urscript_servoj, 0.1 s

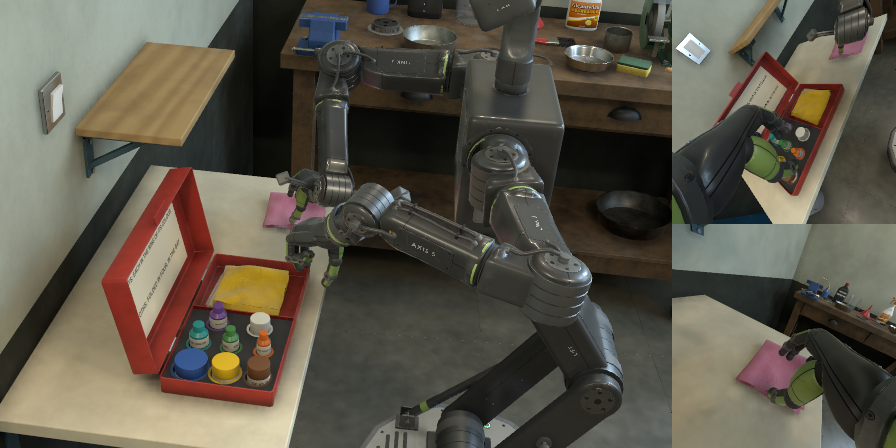R joints 91 4 -125 102 -111 114 9, 437 -131 895, 38 -27 -88, 10 -94 33, 55, tips 15 12 124, 24 82 125, 6 82 125, -10 40 66, -22 39 59. L joints 86 105 -78 130 107 -55 -16, 338 338 1054, 8 -6 -100, -78 62 -10, 40, tips 15 -19 124, 23 -74 125, 6 -75 125, -10 -40 66, -21 -39 60. Torso joints 439. Base. Camera 210 1626 1965, 6 -84 -53, -99 -10 5
servoj([1.5935, 0.0765, -2.1739, 1.7858, -1.9439, 1.9912, 0.1499]) # right
rq_move(110) # right
set_thumb([0.015, 0.012, 0.124]) # right
set_index([0.024, 0.082, 0.125]) # right
set_middle([0.006, 0.082, 0.125]) # right
set_ring([-0.010, 0.040, 0.066]) # right
set_little([-0.022, 0.039, 0.059]) # right
servoj([1.5092, 1.8264, -1.3545, 2.2635, 1.8669, -0.9607, -0.2831]) # left
rq_move(148) # left
set_thumb([0.015, -0.019, 0.124]) # left
set_index([0.023, -0.074, 0.125]) # left
set_middle([0.006, -0.075, 0.125]) # left
set_ring([-0.010, -0.040, 0.066]) # left
set_little([-0.021, -0.039, 0.060]) # left
set_torso([0.439])
set_base([0.000, 0.000, 0.0000])

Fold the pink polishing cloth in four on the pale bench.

servoj([1.6323, 0.0977, -2.1640, 1.8239, -1.9216, 1.9729, 0.1540]) # right
rq_move(95) # right
set_thumb([0.015, 0.009, 0.124]) # right
set_index([0.024, 0.084, 0.125]) # right
set_middle([0.006, 0.085, 0.125]) # right
set_ring([-0.010, 0.040, 0.065]) # right
set_little([-0.021, 0.039, 0.059]) # right
servoj([1.5072, 1.8272, -1.3582, 2.2638, 1.8651, -0.9565, -0.2852]) # left
set_thumb([0.015, -0.019, 0.125]) # left
set_index([0.023, -0.073, 0.125]) # left
set_little([-0.021, -0.039, 0.059]) # left
set_torso([0.440])
set_base([0.000, 0.000, 0.0002])
